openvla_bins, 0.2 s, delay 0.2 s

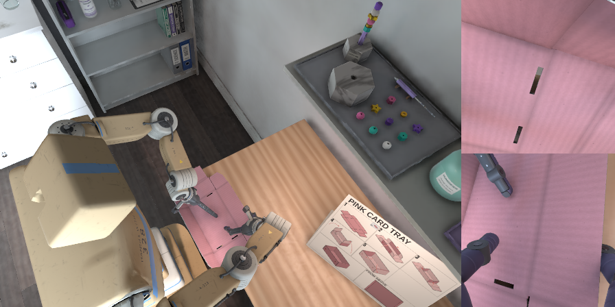R 23 270 1285, -51 4 86, 77 -43 48, 81, tips 0 -49 146, 0 49 147. L -135 199 1362, 22 32 92, -76 -54 37, 126, tips 0 101 126, 0 -103 128. Base. Camera 2058, 3 -47 -88

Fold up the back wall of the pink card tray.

124 127 122 132 137 129 141 128 128 128 128 127 128 126 130 128 115 108 138 255 128 128 128 128 128 128 128 128 128
